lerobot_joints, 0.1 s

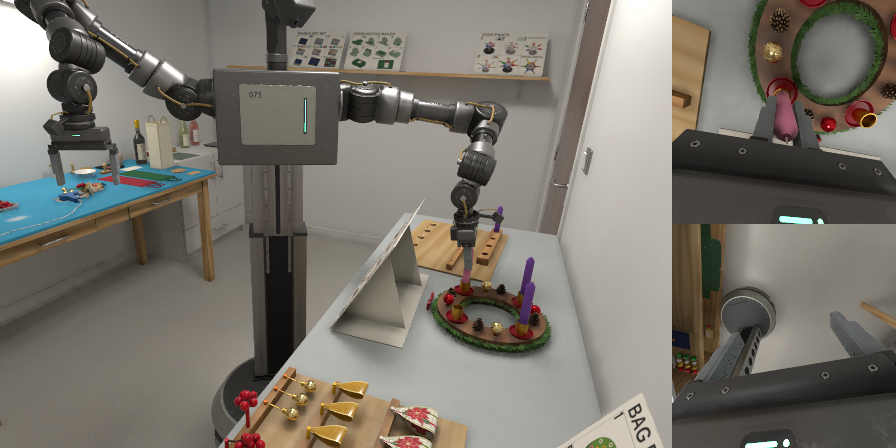R joints -13 129 5 133 -56 20 146, 344 -452 375, 0 0 -100, 0 -100 0, 110. L joints 70 77 -98 112 -67 -24 4, 365 531 121, 8 15 -99, 87 -49 0, 20. Torso joints 896. Base. Camera 1397 -43 645, -92 16 -35, 16 99 3
{"right_j1.pos": -12.7, "right_j2.pos": 128.7, "right_j3.pos": 5.1, "right_j4.pos": 133.0, "right_j5.pos": -55.8, "right_j6.pos": 20.1, "right_j7.pos": 145.5, "right_grip.pos": 100, "left_j1.pos": 70.2, "left_j2.pos": 77.3, "left_j3.pos": -97.7, "left_j4.pos": 112.3, "left_j5.pos": -66.9, "left_j6.pos": -23.8, "left_j7.pos": 3.6, "left_grip.pos": 18, "t1.pos": 895.9, "forward.pos": 0.0, "left.pos": 0.0, "turn_left.pos": 0.0}

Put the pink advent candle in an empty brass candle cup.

{"right_j1.pos": -12.7, "right_j2.pos": 128.8, "right_j3.pos": 5.2, "right_j4.pos": 133.0, "right_j5.pos": -55.8, "right_j6.pos": 20.1, "right_j7.pos": 145.6, "right_grip.pos": 100, "left_j1.pos": 70.1, "left_j2.pos": 77.3, "left_j3.pos": -97.8, "left_j4.pos": 112.3, "left_j5.pos": -66.8, "left_j6.pos": -23.9, "left_j7.pos": 3.5, "left_grip.pos": 31, "t1.pos": 895.8, "forward.pos": 0.3, "left.pos": 0.1, "turn_left.pos": 0.0}
